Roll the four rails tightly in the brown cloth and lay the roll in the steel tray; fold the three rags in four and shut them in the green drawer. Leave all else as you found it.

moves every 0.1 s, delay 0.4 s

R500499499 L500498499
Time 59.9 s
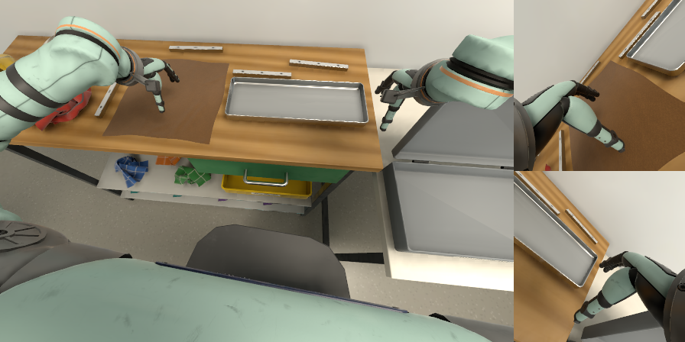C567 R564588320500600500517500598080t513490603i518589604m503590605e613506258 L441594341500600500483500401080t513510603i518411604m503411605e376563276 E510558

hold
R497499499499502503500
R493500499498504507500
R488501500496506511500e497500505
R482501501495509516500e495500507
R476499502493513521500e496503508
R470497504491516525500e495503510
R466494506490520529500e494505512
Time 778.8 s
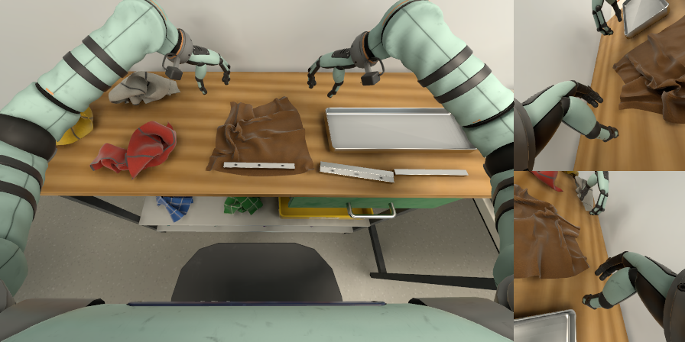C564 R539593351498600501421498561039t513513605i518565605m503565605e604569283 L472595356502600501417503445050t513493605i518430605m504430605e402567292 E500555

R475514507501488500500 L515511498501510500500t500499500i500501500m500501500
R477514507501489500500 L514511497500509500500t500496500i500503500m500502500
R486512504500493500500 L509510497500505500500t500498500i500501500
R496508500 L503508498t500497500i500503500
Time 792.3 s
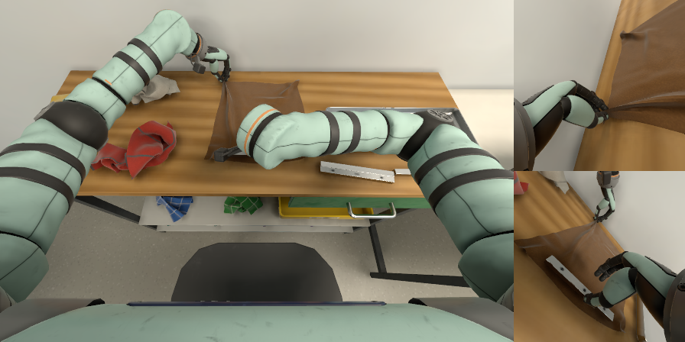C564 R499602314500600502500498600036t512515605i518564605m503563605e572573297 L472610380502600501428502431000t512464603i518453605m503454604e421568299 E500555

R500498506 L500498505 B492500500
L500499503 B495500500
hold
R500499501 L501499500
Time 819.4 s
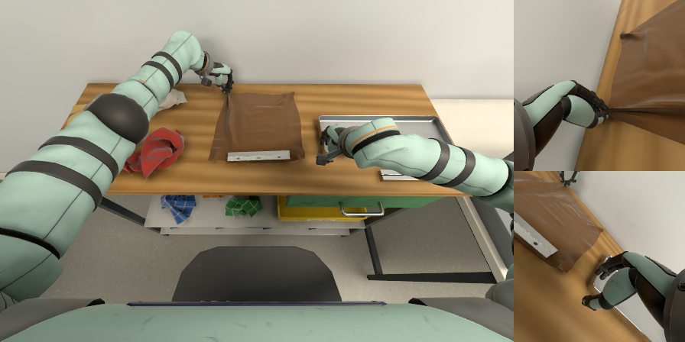C562 R547612321499600503501497600044t513511604i518567605m503568606e615575270 L472620391502600502428503431000t512464603i518453605m503454604e439565305 E500555

R528500492
R528500492
R528500493
R528500493
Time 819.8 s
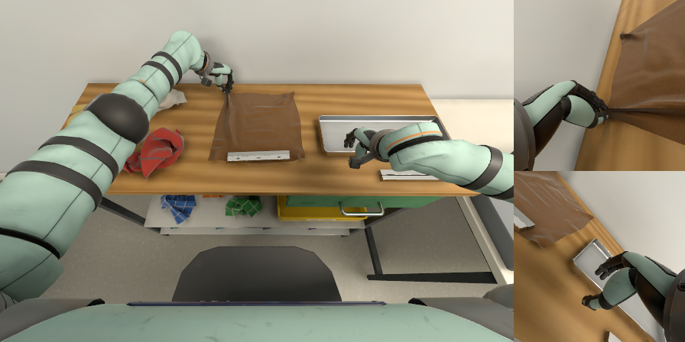C562 R564612318500600503502497600044t513511604i518567605m503568606e627563254 L472620391502600502428503431000t512464603i518453605m503454604e439565305 E500555

R527500492
R527500492
R528499492
R528499492
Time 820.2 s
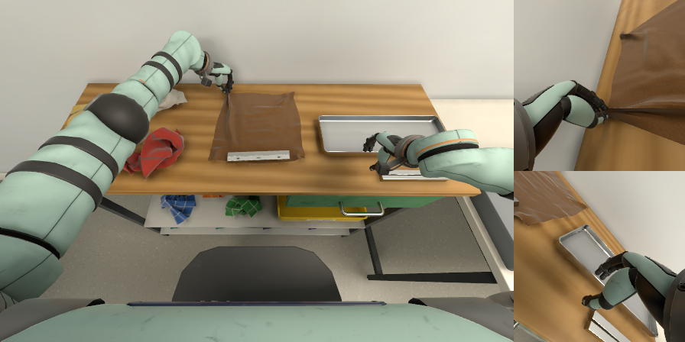C562 R575613316500600503502497600044t513511604i518567605m503568606e631554246 L472620391502600502428503431000t512464603i518453605m503454604e439565305 E500555

R528500492
R528500492
R528500492
R528500492
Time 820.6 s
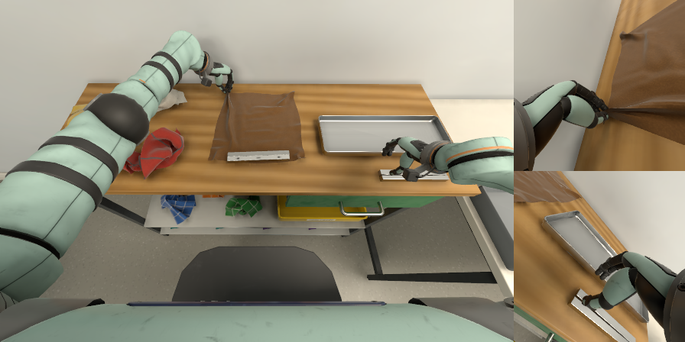C562 R588613313500600503502497600044t513511604i518567605m503568606e632539238 L472620391502600502428503431000t512464603i518453605m503454604e439565305 E500555

R526499492
R516498494
hold
hold
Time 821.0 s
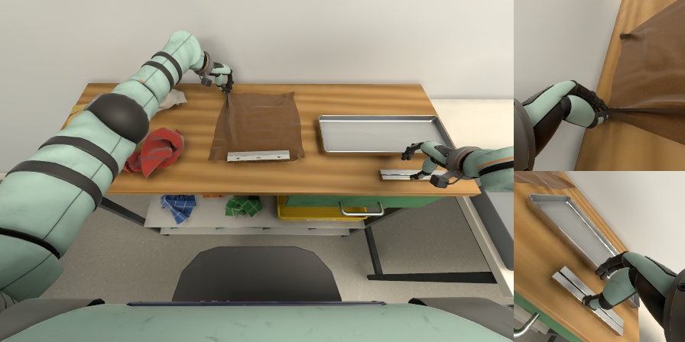C562 R602614309500600503502497600044t513511604i518567605m503568606e628522235 L472620391502600502428503431000t512464603i518453605m503454604e439565305 E500555

hold
R500503498
R500507498m500499500
R500508498
R499508498t500501500i500499500
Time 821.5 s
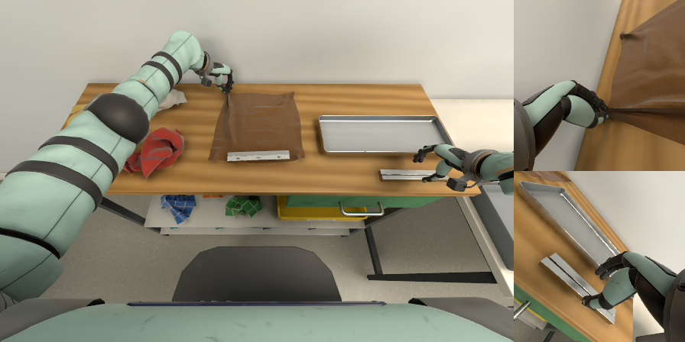C562 R606614308500600503502497600044t513511604i518567605m503568606e627519235 L472620391502600502428503431000t512464603i518453605m503454604e439565305 E500555

R499508498500500500500
R500507498
R500505498
R499504498
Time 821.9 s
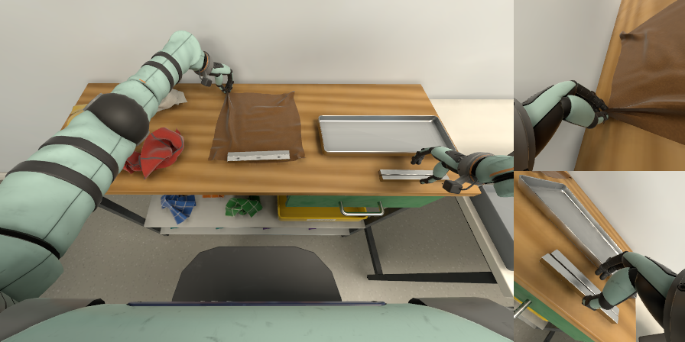C562 R606618308500600503502497600043t513511604i518567605m503567606e629524235 L472620391502600502428503431000t512464603i518453605m503454604e439565305 E500555

R499503498
R499502499
R499501499
hold
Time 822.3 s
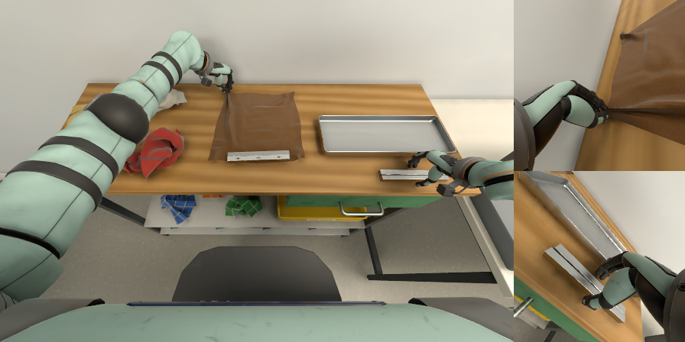C562 R607621308500600503502497600042t513512605i518566605m503567606e630527235 L472620391502600502428503431000t512464603i518453605m503454604e439565305 E500555

hold
hold
hold
Rt501503500i500497500m500497500
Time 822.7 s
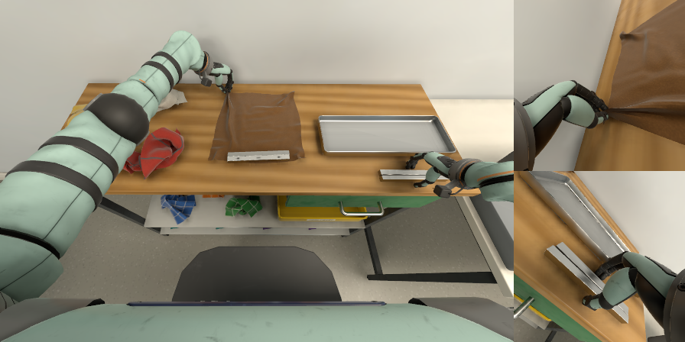C562 R606622308500600503502497600042t512512604i518566605m503567606e631529235 L472620391502600502428503431000t512464603i518453605m503454604e439565305 E500555

Rt501505500i500495500m500494500
Ri500495500
Ri500495500m500494500
Rt500505500i500495500m500494500
Ri500494500m500499500
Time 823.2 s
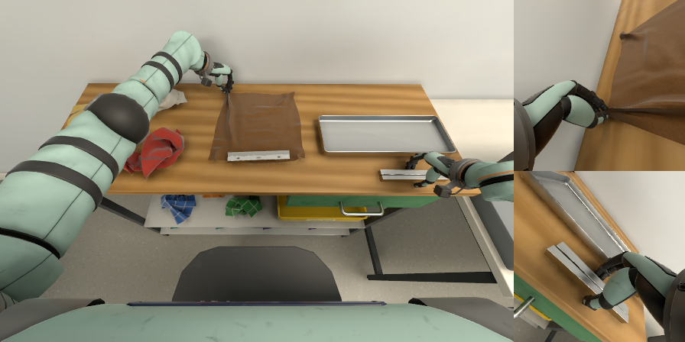C561 R607622308500600502502498600039t512512604i518564605m503564606e631529235 L472620391502600502428503431000t512464603i518453605m503454604e439565305 E500555

Rt500506500i500494500
Ri500499500
Rt501506500
Rt501507500
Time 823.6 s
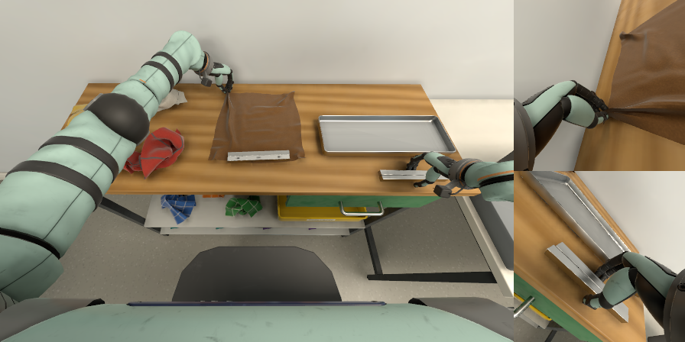C561 R607622308500600502502498600033t512513605i518559606m503559606e631529235 L472620391502600502428503431000t512464603i518453605m503454604e439565305 E500555

hold
Rt500508500
Rt500508499
Rt500508499
Rt500508499
Rt501503499i500498499m500499499
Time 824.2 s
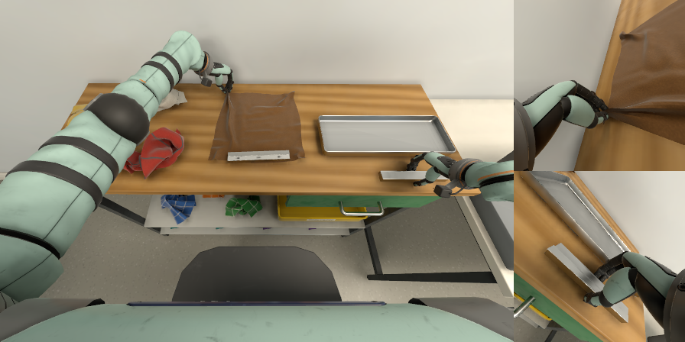C561 R607622308500600502502498600030t512516605i518558606m503560606e631529235 L472620391502600502428503431000t512464603i518453605m503454604e439565305 E500555

Rt501511497i500493498m500496498
Rt502522493i499485495m500492497
Rt504533486i499479492m500489496
Rt504534485i499478492
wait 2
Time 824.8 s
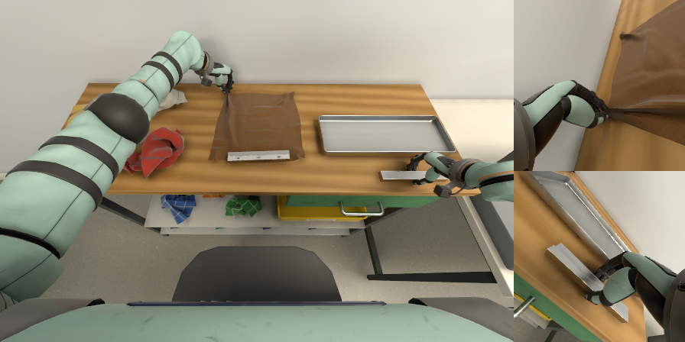C561 R607622308500600502502498600024t512521604i518557605m503558604e631529235 L472620391502600502428503431000t512464603i518453605m503454604e439565305 E500555

Ri500478491m501491497
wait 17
Rt504533485
hold
hold
Rm500490496
hold
hold
hold
hold
hold
hold
hold
hold
hold
Rt505533486
hold
hold
hold
hold
R499498499
R499497499
R499496499t504533485
R499494499
R499493498
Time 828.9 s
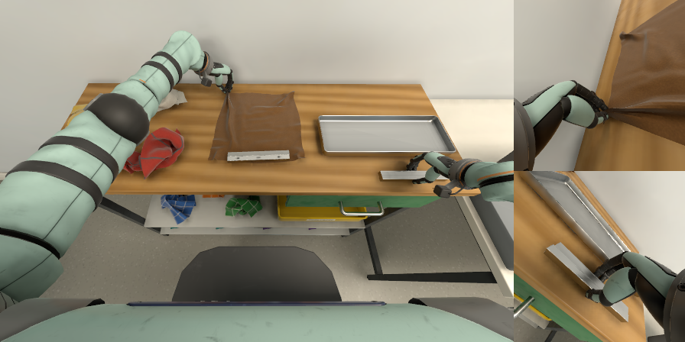C562 R607622308500600503502497600021t513522604i520556605m504557604e631529235 L472620391502600502428503431000t512464603i518453605m503454604e439565305 E500555

R498493498
R498493498
R498493498
R495494499
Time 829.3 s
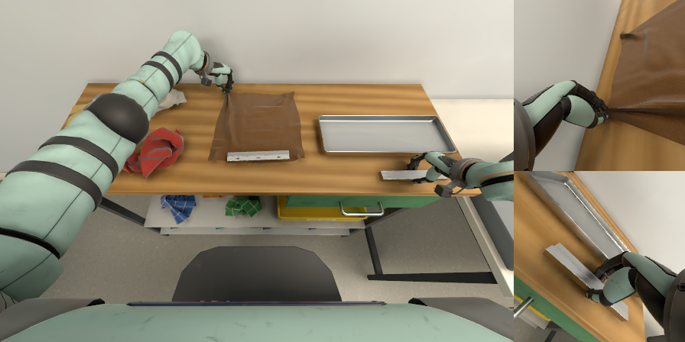C562 R606622308500600503502497600021t513522604i520556605m504557604e630528234 L472620391502600502428503431000t512464603i518453605m503454604e439565305 E500555

R492495499
R490496500t505533485
R489496500
R489495499
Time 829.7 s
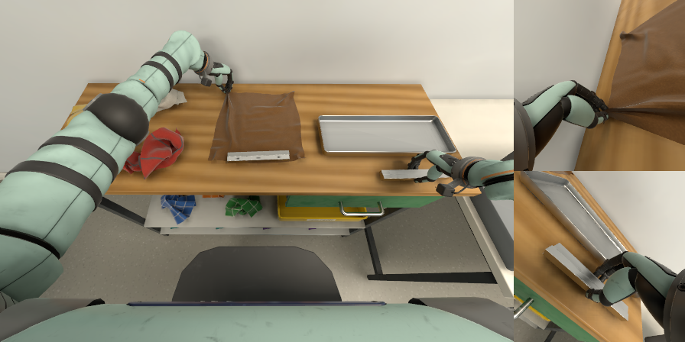C562 R606620308500600503502497600021t513522604i520556605m504557604e630527235 L472620391502600502428503431000t512464603i518453605m503454604e439565305 E500555

R489495499
R489496500
R490496500
R494496499i497478490
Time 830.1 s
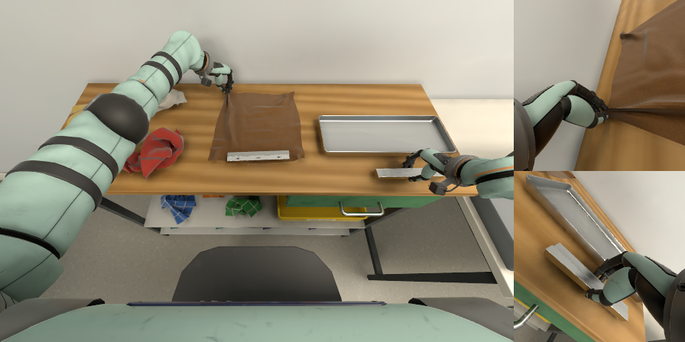C562 R601620309500600503502497600021t513522604i520556605m504557604e630529235 L472620391502600502428503431000t512464603i518453605m503454604e439565305 E500555

hold
hold
Ri501478491
Rt503533485m500492497
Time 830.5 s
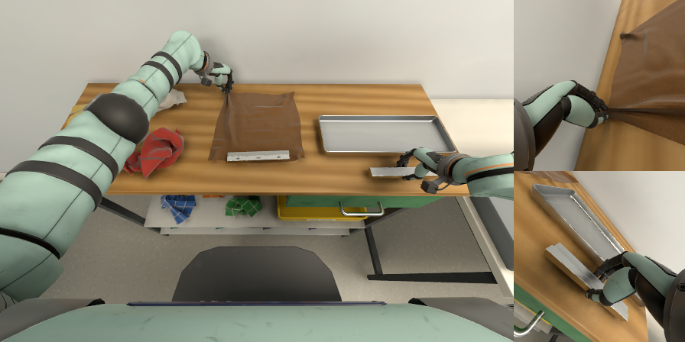C562 R598619309500600503502497600021t513522604i519556605m504557604e631532235 L472620391502600502428503431000t512464603i518453605m503454604e439565305 E500555

Rt502533485
Rt502533485i497478491
Rm500490496
hold
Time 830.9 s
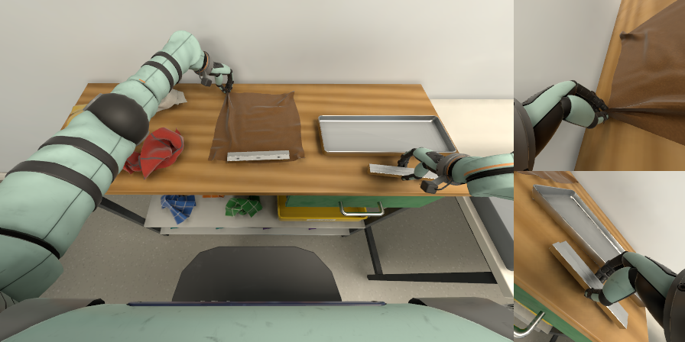C562 R598619309500600503502497600021t515522604i518556605m504556604e631532235 L472620391502600502428503431000t512464603i518453605m503454604e439565305 E500555

hold
Ri504478492m501492497
Rt501533485
Ri502478491
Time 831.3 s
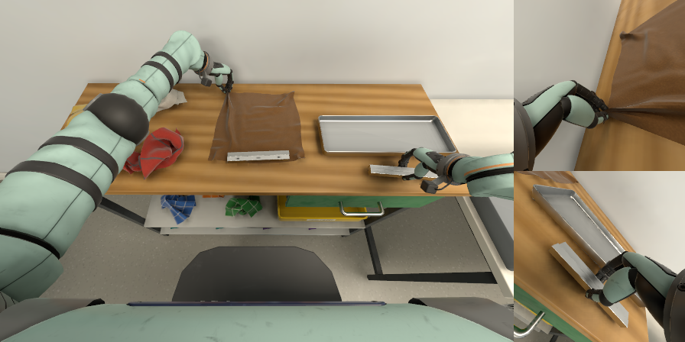C562 R598619309500600503502497600021t514522604i513556605m503555604e631532235 L472620391502600502428503431000t512464603i518453605m503454604e439565305 E500555

hold
Rt504532486i498478491m500489496
Rt505532486
hold
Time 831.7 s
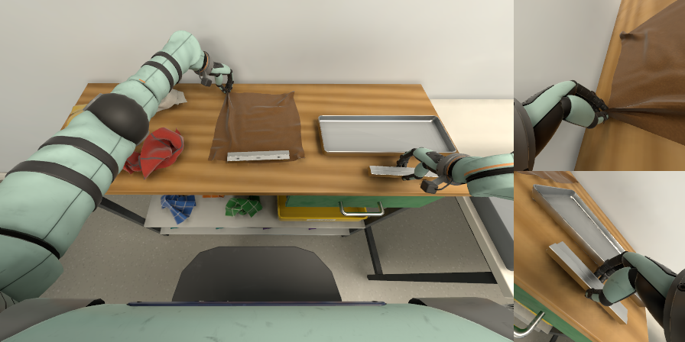C562 R598619309500600503502497600021t513522604i520556605m504557605e631532235 L472620391502600502428503431000t512464603i518453605m503454604e439565305 E500555

Rt506532486
Ri495479491m499488495
Rt508532486
hold
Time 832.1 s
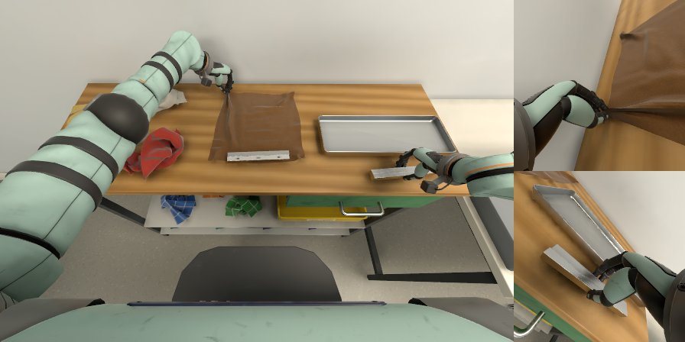C562 R598619309500600503502497600021t510523604i522555605m505558605e631532235 L472620391502600502428503431000t512464603i518453605m503454604e439565305 E500555

hold
hold
hold
Rt507533485
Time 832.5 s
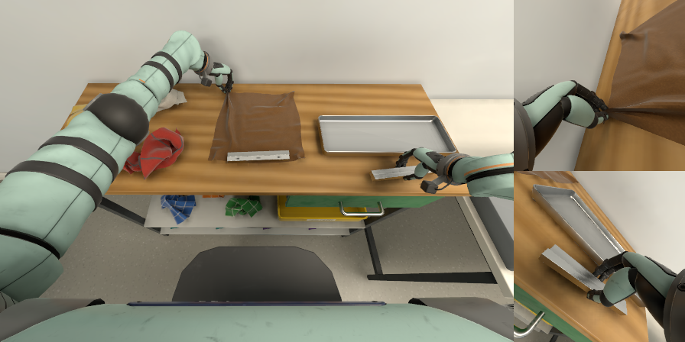C562 R598619309500600503502497600021t511522604i521555605m505557605e631532235 L472620391502600502428503431000t512464603i518453605m503454604e439565305 E500555

hold
R495496499
R490495500
R487494501i496478490
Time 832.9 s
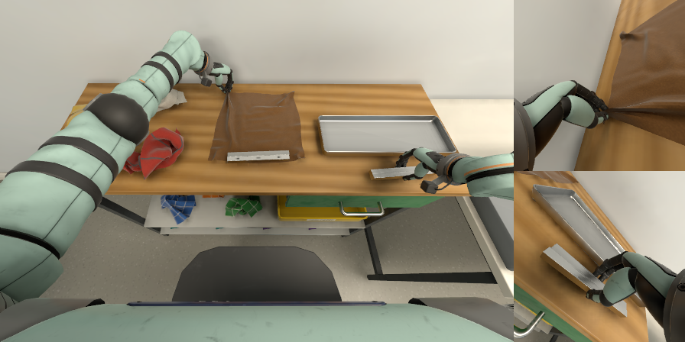C562 R598619309500600503502497600021t512522604i521555605m505557605e631532235 L472620391502600502428503431000t512464603i518453605m503454604e439565305 E500555

R486493501t507533485
R486494501
R486494501500499500500i498478491m499490496
R486494501t503533485
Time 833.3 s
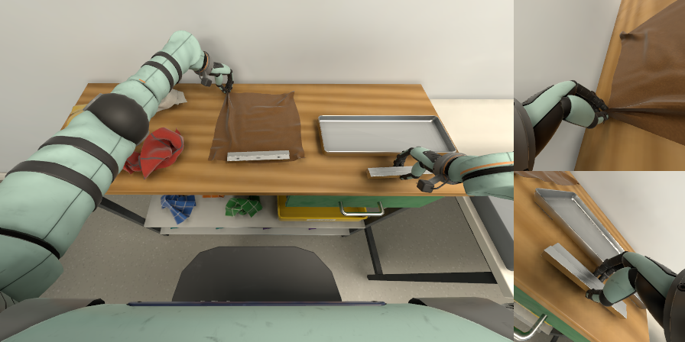C562 R595619310500600503502497600021t513522604i520555605m505557605e631534235 L472620391502600502428503431000t512464603i518453605m503454604e439565305 E500555

R486494502i500478491
R486494502t500533485i503479492m501493497
R486493501t499533485
R486493501t498533485
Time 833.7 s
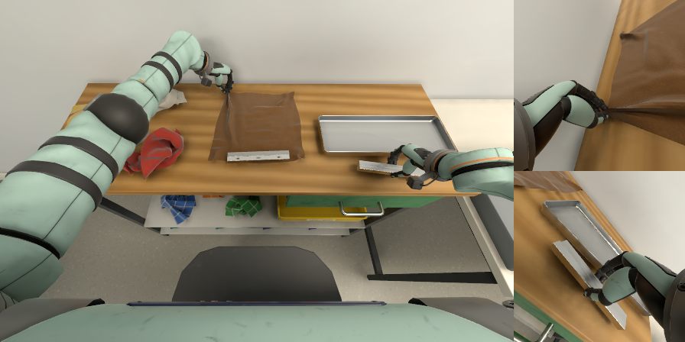C562 R589617311500600503501497600020t518522604i514556605m503554604e632539237 L472620391502600502428503431000t512464603i518453605m503454604e439565305 E500555

R486494501i502478491m500493497
R486494501
R486494501500499500500t500532486
R486494502m500490496
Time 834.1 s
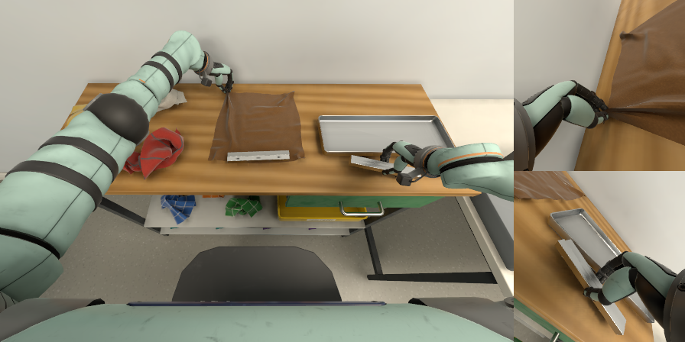C562 R583616312500600503501497600021t517522604i516556605m504555604e632544239 L472620391502600502428503431000t512464603i518453605m503454604e439565305 E500555

R487495502t504532486m500488495
R488496502i496478491
R488496502t506532486
R488496502
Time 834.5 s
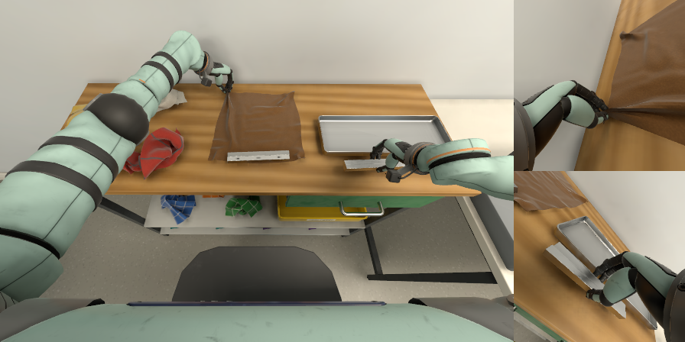C562 R578615313500600502501498600021t512523604i521555605m504558605e632548241 L472620391502600502428503431000t512464603i518453605m503454604e439565305 E500555

R487496502
R487496502t507533485
R488495502i493479491
R488495502t508533485
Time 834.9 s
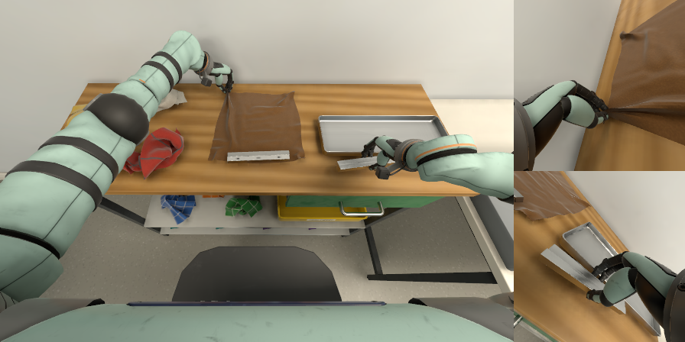C562 R573614315500600502501498600021t511522604i523554605m505558605e631554245 L472620391502600502428503431000t512464603i518453605m503454604e439565305 E500555

R488496502
R488496502i496478490
R488496502m500490496
R488496503i498478490
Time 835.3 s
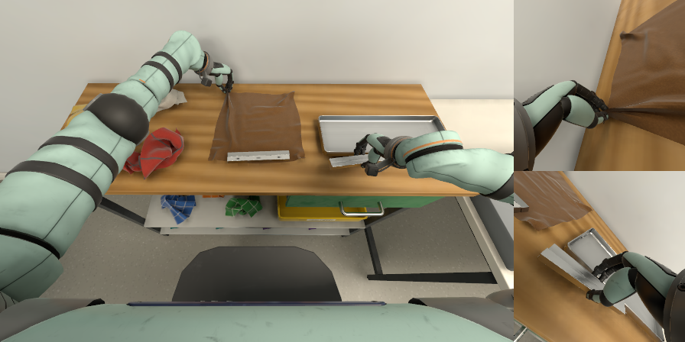C562 R568614316500600502501498600021t512522604i521555605m505557604e629560250 L472620391502600502428503431000t512464603i518453605m503454604e439565305 E500555

R487496503i499478491
R487495502500499500500t502533485
R488495502i497478490
R488496502t502533485i501478491
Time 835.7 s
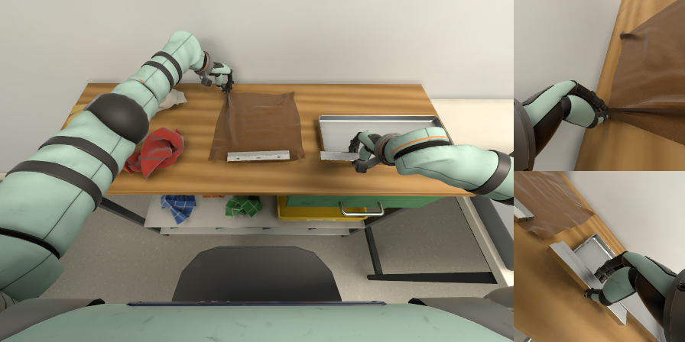C562 R563614318500600502501498600021t515522604i517555605m504555604e627564253 L472620391502600502428503431000t512464603i518453605m503454604e439565305 E500555

R488496502t501533485m500493497e493504512
R487496502t501533485
R486497501t500533485i504479492
R486497500
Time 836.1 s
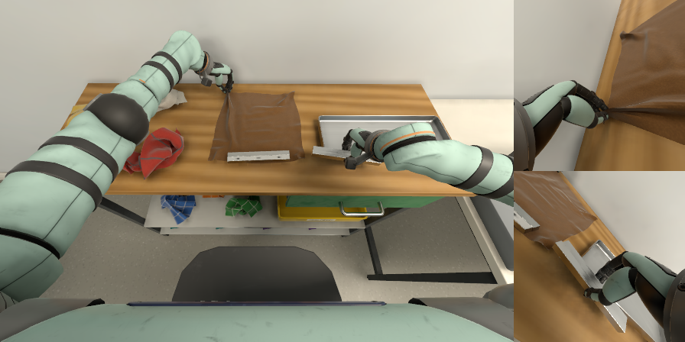C562 R558613320500600502500498600021t516522604i516556605m505555604e623569259 L472620391502600502428503431000t512464603i518453605m503454604e439565305 E500555

R486496500t499533485i503478491
R485497500501499500500m500492497
R485497500m500491497
R486497500t503532486
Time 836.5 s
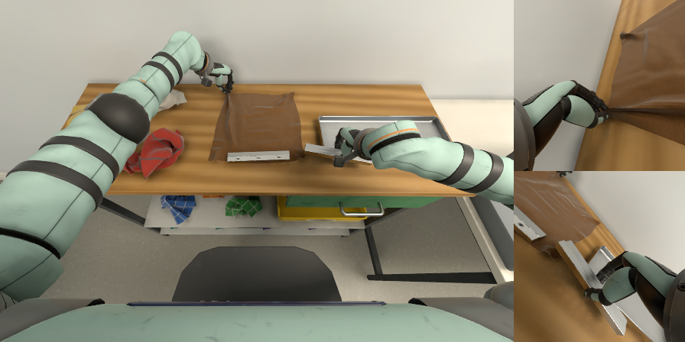C562 R553613321500600502500498600021t516522604i515556605m504555603e621571263 L472620391502600502428503431000t512464603i518453605m503454604e439564305 E500555

R486497500
R485497500
R485497500
R486497500t502532486
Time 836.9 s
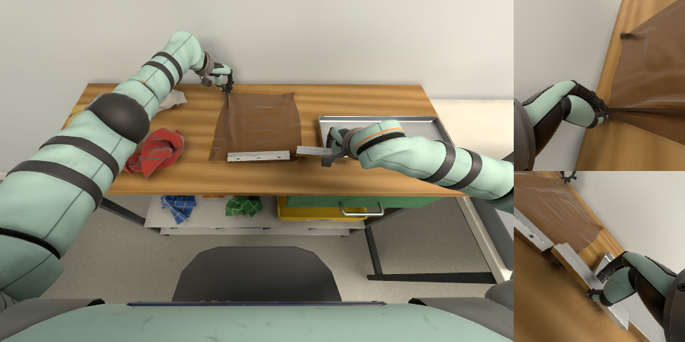C562 R547613321500600503499497600021t512522604i512556605m504556604e617574267 L472620391502600502428503431000t512464603i518453605m503454604e439564305 E500555

R486497500
R486497501
R486497500500499500500i504477491
R485497500t502532486m500491497
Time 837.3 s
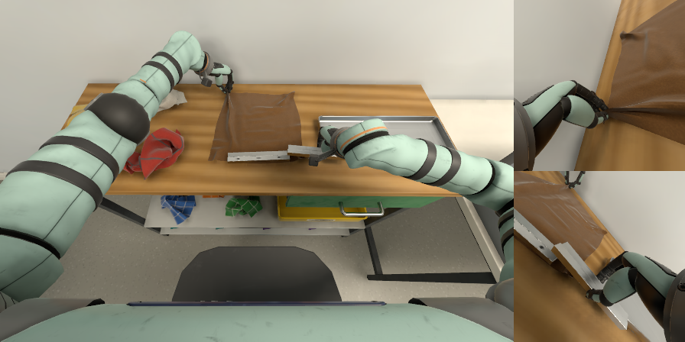C562 R540613322500600503499497600021t512522604i513556605m504556604e611578273 L472620391502600502428503431000t512464603i518453605m503454604e440564305 E500555

R486497500
R486497500t502532486
R486497500t502532486
R486497500
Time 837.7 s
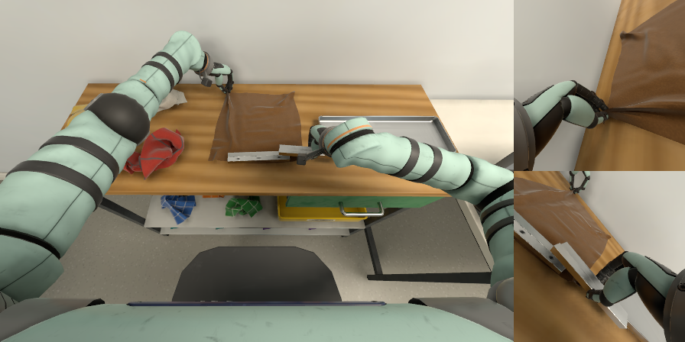C562 R535613323500600503499497600021t512522604i513556605m504556604e607580276 L472620391502600502428503431000t512464603i518453605m503454604e440564305 E500555

R486497500t502532486
R486497500
R486497500
R487498499
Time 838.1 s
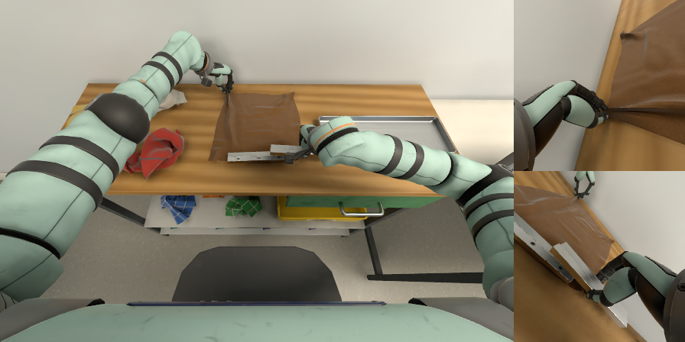C562 R529614323500600503498497600021t511522604i513556605m503556604e602582279 L472620391502600502428503431000t512464603i518453605m503454604e440564305 E500555

R487498498
R487498499i503477490
R487498499
R487497498i504476490
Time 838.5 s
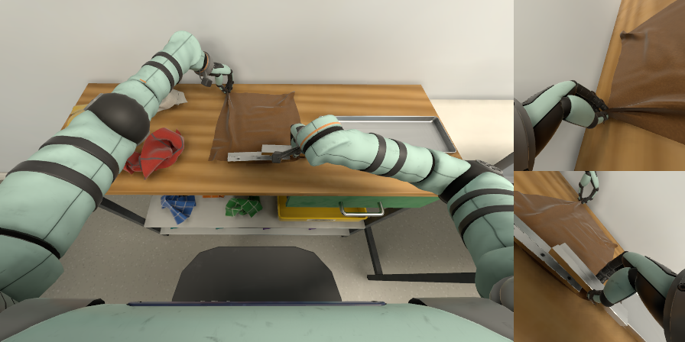C562 R523614324500600503498497600021t510522604i513556605m503556604e596584283 L472621391502600502428503431000t512464603i518453605m503454604e440564305 E500555

R487497498
R487498499i502477490
R487498499500499500500i497481492m500488495
R487498499t508532486i496483493
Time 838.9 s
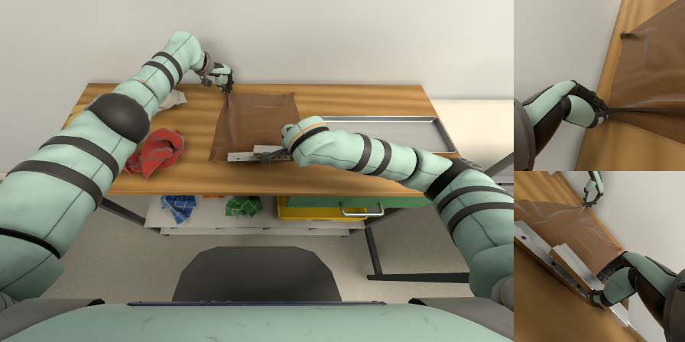C562 R517614324500600503498497600021t510522604i513556605m503556604e591586285 L472621391502600502428503431000t512464603i518453605m503454604e440564305 E500555

R487497499t509532487
R487497499t510532486i498481492e489498506
R487498498i498481492e489498506
R487498498t509532486
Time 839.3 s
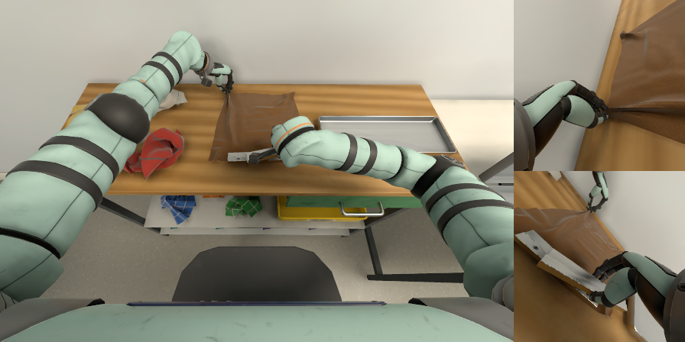C562 R511615324500600503498497600021t506523604i519554605m504558605e584587288 L472621391502600502428503431000t512464603i518453605m503454604e440564305 E500555

R487498499i499480492
R488498499m500489496
R488498498
R490497499i501479491
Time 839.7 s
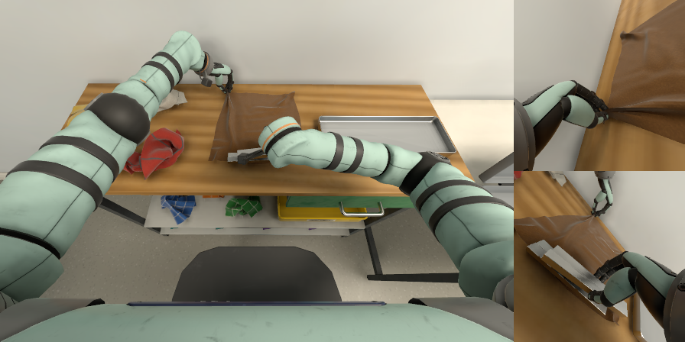C562 R506615324500600503498497600021t509522604i518555605m503557604e580587289 L472621391502600502428503431000t512464603i518453605m503454604e440564305 E500555

Rm501490496
hold
Rt505533485i496481492
hold
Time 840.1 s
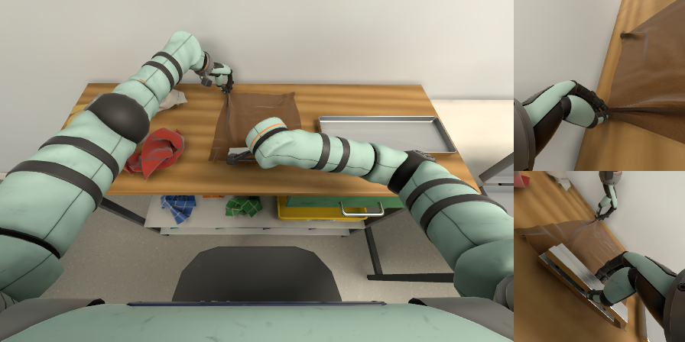C562 R501616324500600502498498600021t511522604i516555605m502556604e575588291 L472621391502600502428503431000t512464603i518453605m503454604e440565305 E500555

Rt506533485
Ri498480492
Rt507533486
hold
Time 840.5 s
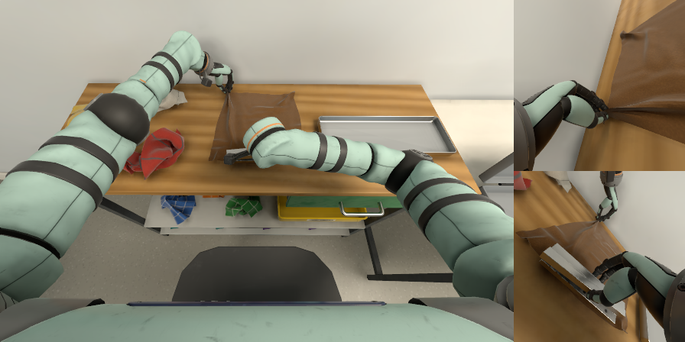C562 R500615324500600503498497600021t511522604i520555605m503557604e573588291 L472620391502600502428503431000t512464603i518453605m503454604e440565305 E500555

hold
hold
hold
hold
